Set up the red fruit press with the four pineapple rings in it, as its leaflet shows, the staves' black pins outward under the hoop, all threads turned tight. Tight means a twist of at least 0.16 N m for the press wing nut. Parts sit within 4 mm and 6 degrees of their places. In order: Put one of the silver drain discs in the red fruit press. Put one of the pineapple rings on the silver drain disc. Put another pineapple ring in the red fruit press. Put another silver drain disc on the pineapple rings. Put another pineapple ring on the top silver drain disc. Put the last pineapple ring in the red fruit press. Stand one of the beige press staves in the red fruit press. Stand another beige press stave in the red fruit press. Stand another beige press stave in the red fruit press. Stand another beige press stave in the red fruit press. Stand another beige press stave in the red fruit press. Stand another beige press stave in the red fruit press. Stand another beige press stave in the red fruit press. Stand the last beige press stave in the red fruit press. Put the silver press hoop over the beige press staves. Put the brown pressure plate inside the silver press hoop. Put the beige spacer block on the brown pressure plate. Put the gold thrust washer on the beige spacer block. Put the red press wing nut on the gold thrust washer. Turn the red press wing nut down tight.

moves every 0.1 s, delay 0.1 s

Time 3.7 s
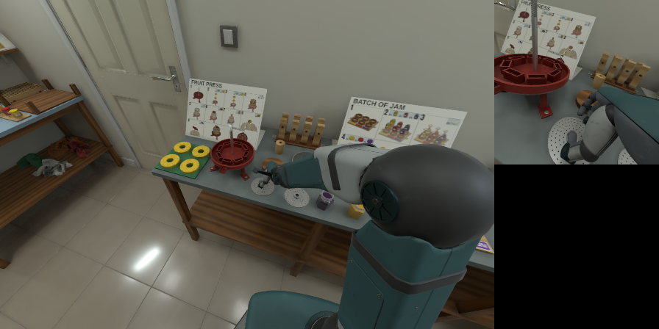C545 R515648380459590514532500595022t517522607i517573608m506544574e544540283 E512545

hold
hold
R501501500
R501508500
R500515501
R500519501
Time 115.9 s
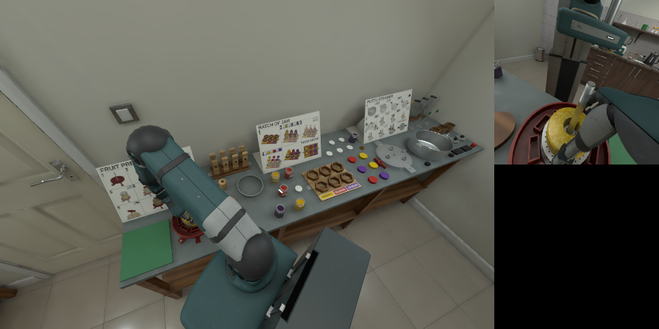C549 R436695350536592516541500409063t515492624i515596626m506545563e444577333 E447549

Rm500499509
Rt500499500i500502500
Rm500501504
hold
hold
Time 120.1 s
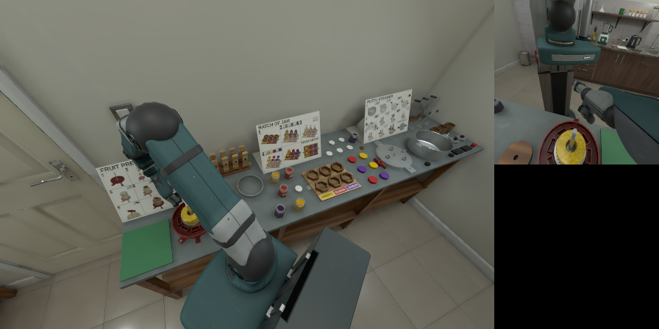C549 R438660356558579521501526403000t564596580i522557585m505558589e458559327 E447549

R505497519527546486500t497502499i500498496m500498496
R505498518526548486500t495502499i500498496m500498495
R505499517525549486500t495502499i500498496m500498496
R505500517524550486500t495502499
R505500517522550487500t497501499i500499497m500499497
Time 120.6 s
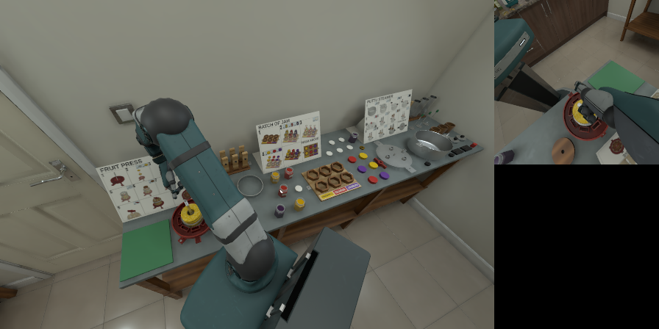C549 R442658364582557492448568448000t557599578i522553578m505554581e462559333 E447549

R505501517521551488500t507497501i500499499m500499499
R505502517520552488500t507497501m500499500
R505503516519552488500t507497501
R504503516517549490500
R504502515515545491500
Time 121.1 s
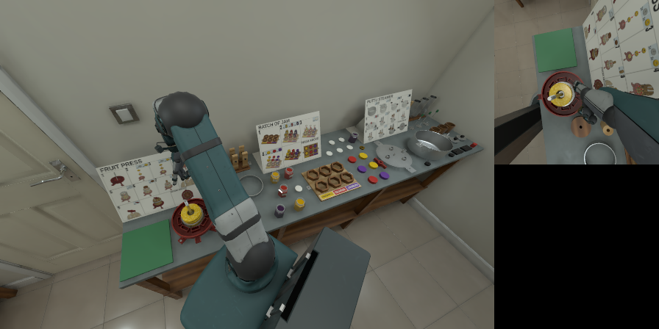C549 R444659371560552439456585530000t563596579i522552576m505553580e470558336 E447549

R503502512511537493500
R501502508508526495500
R500501504505515498500
hold
hold
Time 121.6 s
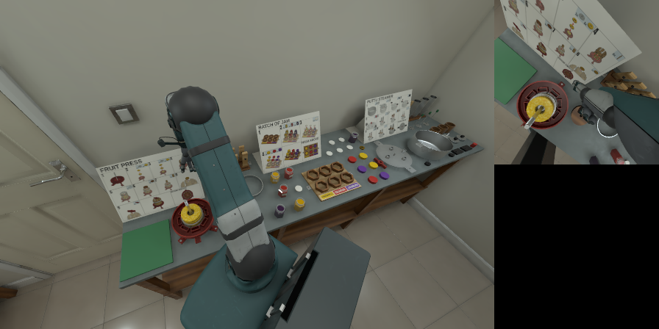C549 R444660376529559424487581558000t564596579i522552576m505553580e474556336 E447549

hold
hold
Rt505489506
Rt503490505
Rt512484507
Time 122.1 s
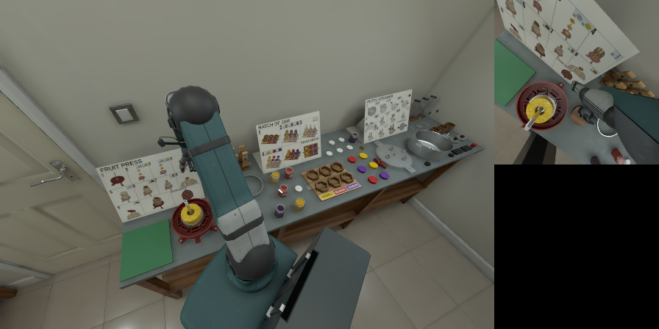C549 R444660375529559425487580558000t567587584i522552576m505553580e473556336 E447549

Rt527466507
Rt526466506
Rt519463504
Rt508468504
Rt504469503
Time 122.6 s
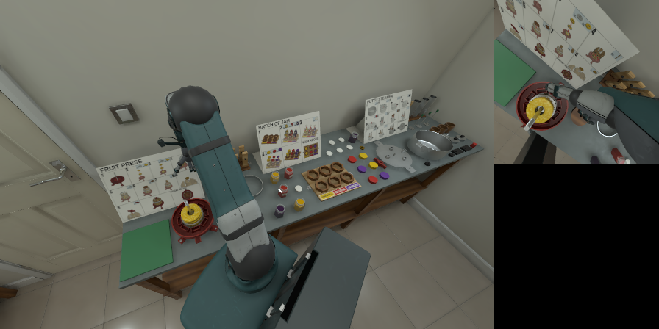C549 R444660375529559425487580558000t597538593i522552576m505553580e473556336 E447549

Rt503470500
Rt501469499
Rt498469497
Rt494475500
R500500501500502499500t490483505
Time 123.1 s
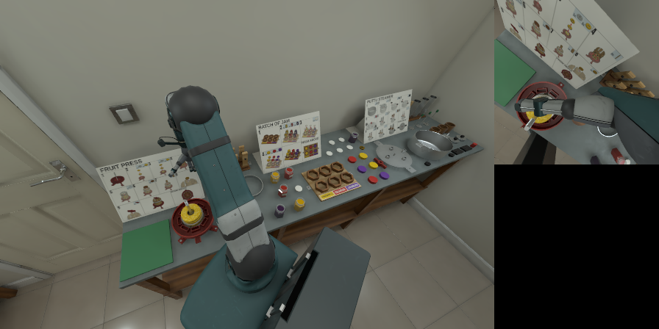C549 R444660375529559425487580558041t596496593i522552576m505553580e473556336 E447549

R500500504501508498500t489491507
R500500509504517497500t486494509
R501500516507528495500t485496510
R501500522508538493500t483496510
R502500526509546492500t481497510
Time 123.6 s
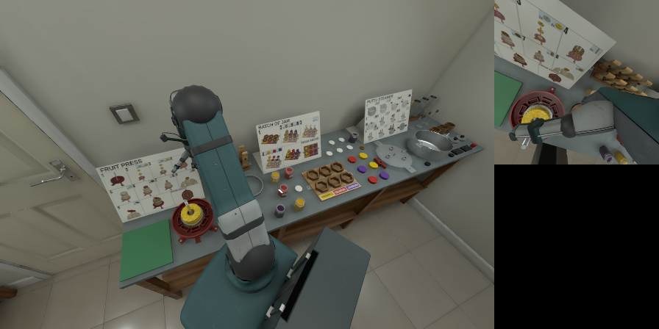C549 R443660382502564423518575563053t574485607i522552576m505553580e475556338 E447549

R502501529510551492500t482498508
R503502530510552493500t481498507
R504505530510553493500t480499506
R505510531509554494500t478499505
R506514532508553495500t478500504
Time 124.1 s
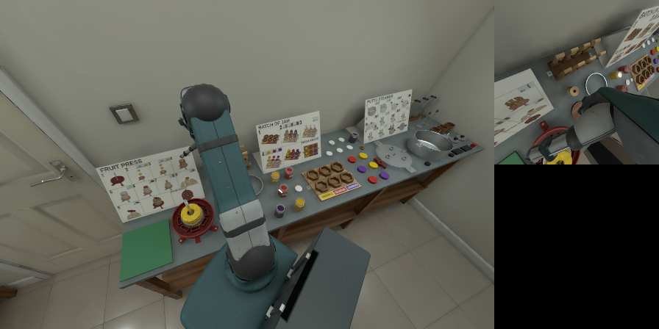C549 R443663400451578462576560526055t542482619i522552576m505553580e479557341 E447549

R507522532508553496500t477501503
R508529532508554497500t480502501
R510534532507554497500
R511536532507553498500
R511535529506549499500t499500500
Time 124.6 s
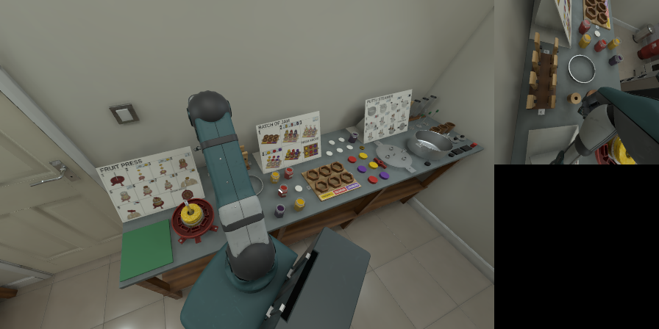C549 R448679421451583527569556454053t515484621i522552576m505553580e478567350 E447549

R511530524505542500500
R508520517504530501500
R505512510503519501500
R503506504501510500500
R501503502501504500500
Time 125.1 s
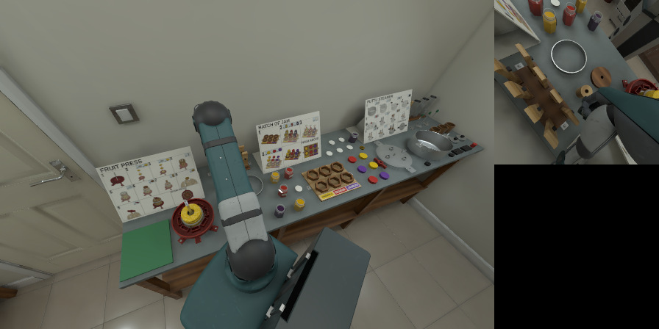C549 R453689430471580552539559430054t516484621i522552576m505553580e477575356 E447549

hold
R500500500500500500500
hold
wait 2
Rt499522503
Rt498532505
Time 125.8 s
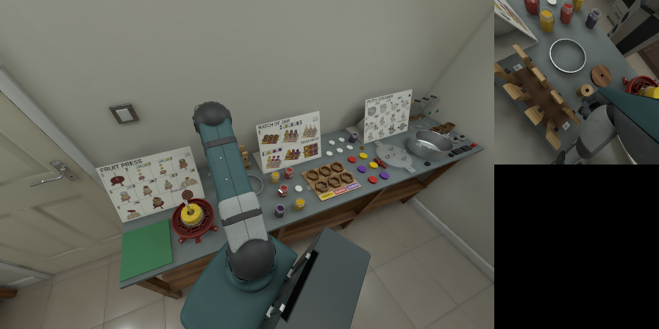C549 R453690430471580552538560430053t516484622i522552576m505553580e477575356 E447549

Rt497536504
Rt500535501
Rt503533498
Rt504526496
Rt503518495
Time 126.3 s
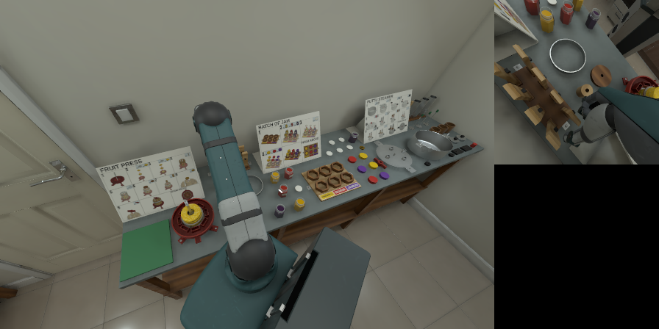C549 R453690430471580552539560430000t515538626i522552576m505553580e477575356 E447549

Rt502512495
Rt502509495
Rt502508495
Rt502507495
Rt502506495
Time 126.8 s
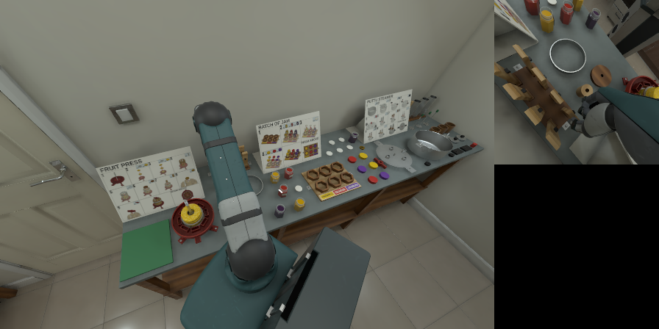C549 R453690430471580552539560430000t519557617i522552576m505553580e477575356 E447549

Rt500501499
Rt496478508
Rt496475509
hold
hold
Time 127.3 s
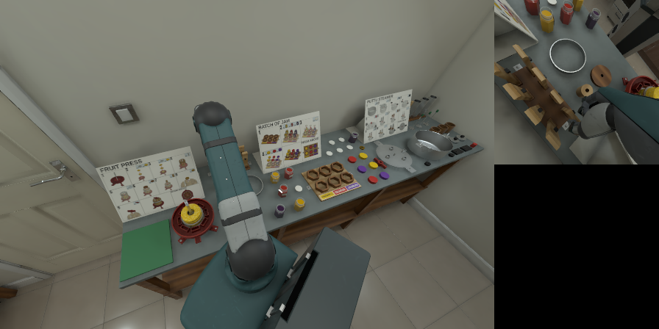C549 R453690430471580552539560430000t516540623i522552576m505553580e477575356 E447549

hold
hold
hold
hold
hold
R500509501
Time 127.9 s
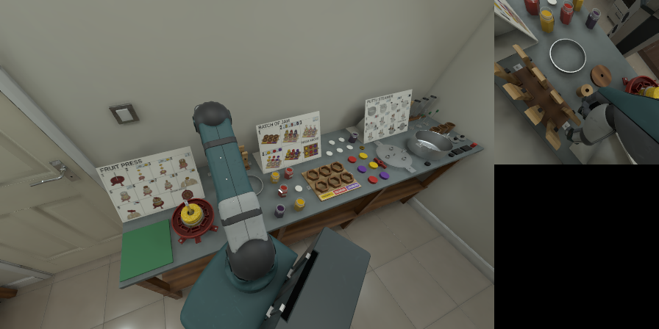C549 R453690430471580552539560430002t516535624i522552576m505553580e477575356 E447549

R500519501t499499500
R500524501
R500523501
R500518500t500499501
R500513500
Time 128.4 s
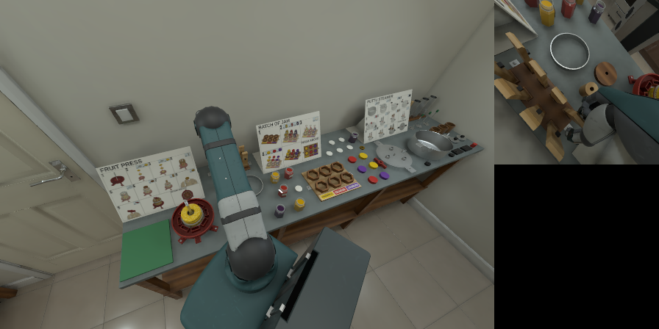C549 R453700431471580552539560430003t515534624i522552576m505553580e476582360 E447549

R500507500
hold
hold
hold
Rt500485500
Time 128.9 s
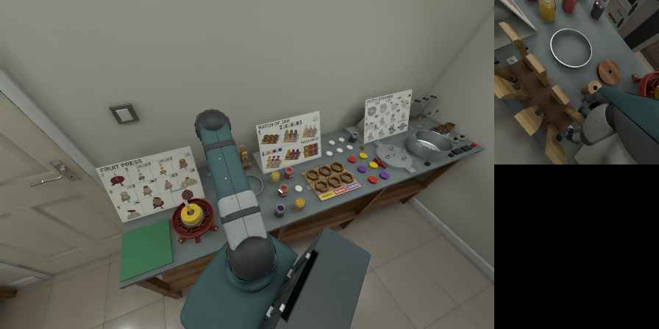C549 R453702431471580552539560430004t515534625i522552576m505553580e476584360 E447549

Rt500500499
Rt503522494
hold
hold
Rt502515494
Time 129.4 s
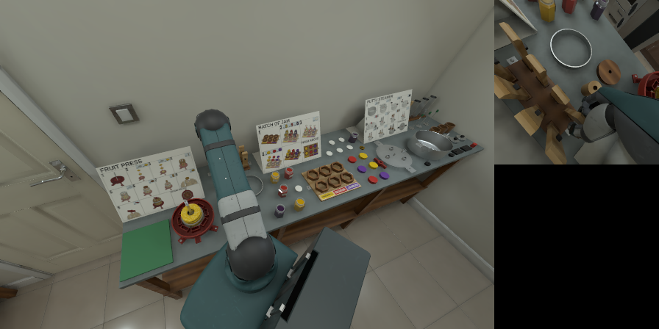C549 R453702431471580552539560430000t517547621i522553577m505553580e476584360 E447549

Rt503516492
Rt503516492
Rt503515492
Rt503515492
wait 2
R500495500
R500489500
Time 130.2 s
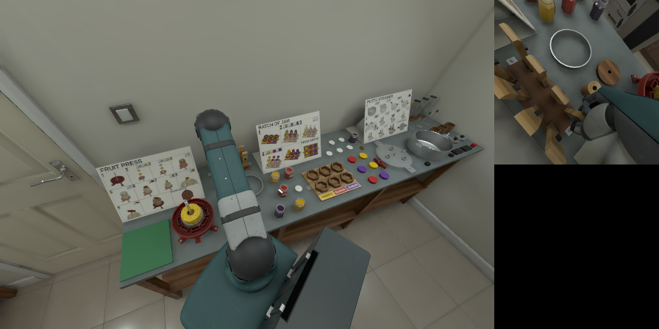C549 R453701430471580552539559429000t518552618i523554576m505554580e476583360 E447549

R500484500
R499482499
R497477494500496500500
R495472485500490500500
R491474467499480500500
